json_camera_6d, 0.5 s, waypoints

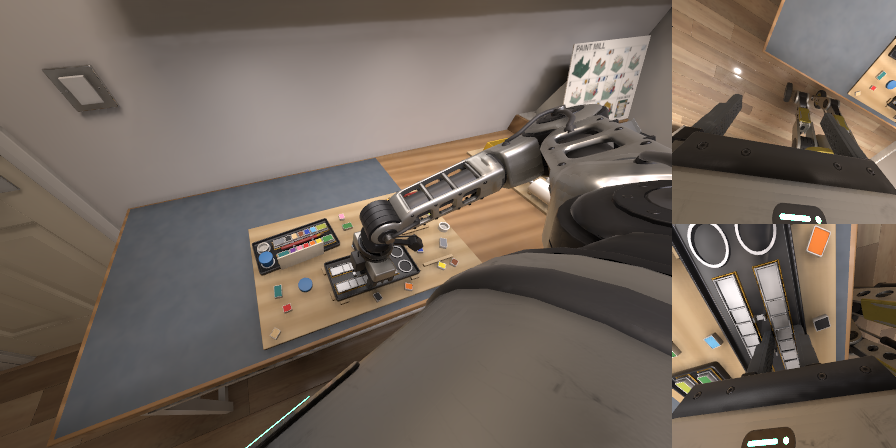R 78 130 551, 0 64 77, 33 73 -60, 29. L -394 161 143, 0 64 77, 83 -43 36, 110. Base. Head -34 50. Camera 533, 0 -64 -77
{"right": {"position": [0.078, 0.130, 0.551], "rotation": [0.944, -0.252, 0.211, 0.329, 0.726, -0.604], "gripper": 0.029}, "left": {"position": [-0.394, 0.161, 0.143], "rotation": [-0.564, -0.633, 0.531, 0.826, -0.432, 0.363], "gripper": 0.110}, "base": [0.000, 0.000, 0.000], "head": [-0.598, 0.872]}

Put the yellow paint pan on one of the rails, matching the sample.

{"right": {"position": [0.078, 0.121, 0.540], "rotation": [0.945, -0.248, 0.215, 0.328, 0.721, -0.610], "gripper": 0.029}, "left": {"position": [-0.394, 0.162, 0.143], "rotation": [-0.564, -0.633, 0.530, 0.826, -0.432, 0.362], "gripper": 0.110}, "base": [-0.001, 0.000, 0.000], "head": [-0.598, 0.872]}
